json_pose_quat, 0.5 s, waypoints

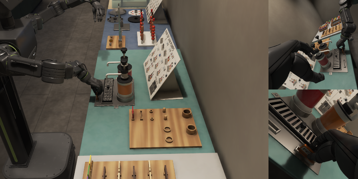R 484 -79 44, 1 -3 -100, 100 5 1, 0, tips 11 32 105, 20 46 105, 3 44 105, -9 36 47, -18 35 43. L 477 297 335, 0 -39 -92, -51 79 -34, 54, tips 13 -6 105, 20 -73 105, 6 -73 105, -8 -34 55, -18 -33 50. Base. Camera 671 -1322 957, 2 81 -58, 100 -3 -1
{"right": {"position": [0.484, -0.079, 0.044], "rotation": [0.014, 0.688, 0.725, -0.008], "gripper": 0.000, "thumb": [0.011, 0.032, 0.105], "index": [0.020, 0.046, 0.105], "middle": [0.003, 0.044, 0.105], "ring": [-0.009, 0.036, 0.047], "little": [-0.018, 0.035, 0.043]}, "left": {"position": [0.477, 0.297, 0.335], "rotation": [0.053, 0.257, -0.946, 0.192], "gripper": 0.054, "thumb": [0.013, -0.006, 0.105], "index": [0.020, -0.073, 0.105], "middle": [0.006, -0.073, 0.105], "ring": [-0.008, -0.034, 0.055], "little": [-0.018, -0.033, 0.050]}, "base": [0.000, 0.000, 0.000]}

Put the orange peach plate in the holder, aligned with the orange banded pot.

{"right": {"gripper": 0.010, "thumb": [0.011, 0.026, 0.105], "index": [0.020, 0.052, 0.105], "middle": [0.001, 0.050, 0.105]}, "left": {"rotation": [0.054, 0.257, -0.946, 0.192], "little": [-0.018, -0.033, 0.049]}}
